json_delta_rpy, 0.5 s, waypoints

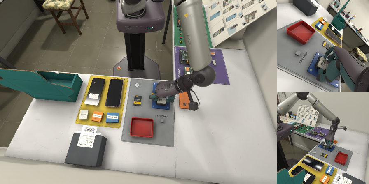R 583 99 22, 0 0 -100, -17 -98 0, 24, tips 17 20 108, 17 73 107, 6 45 63, -10 43 56, -22 42 51. Base. Camera 827 -23 609, -46 2 -89, 7 100 -1

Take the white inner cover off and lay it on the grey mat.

{"arm": {"position": {"x": 0.1, "y": -0.4, "z": 13.0}, "grip": 0.06, "thumb": {"thumb_x": 1.9, "thumb_y": 22.5, "thumb_z": -9.6}, "index": {"index_x": 4.0, "index_y": -21.6, "index_z": -9.5}, "middle": {"middle_x": 0.0, "middle_y": 0.0, "middle_z": 0.4}, "ring": {"ring_x": -0.5, "ring_y": 0.7, "ring_z": -0.3}, "little": {"little_x": 0.6, "little_y": -0.7, "little_z": 0.2}}}
